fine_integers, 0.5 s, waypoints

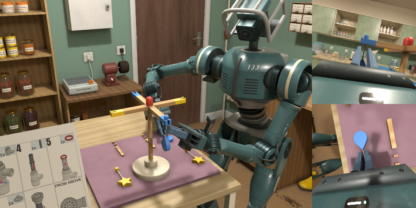R 377 -210 30, 11 49 -86, 96 -29 -4, 7. L 625 72 231, 84 -18 51, -21 -98 1, 17. Base. Camera 1216 650 639, -63 -68 -36, -73 69 -1
37705,-20957,3003,-22077,-16204,-5639,683,62506,7156,23084,14690,-1474,25624,1735,0,0,0

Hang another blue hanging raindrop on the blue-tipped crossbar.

37780,-20926,3595,-22131,-16233,-5545,0,61937,7256,22939,14693,-1475,25621,2626,2,1,1
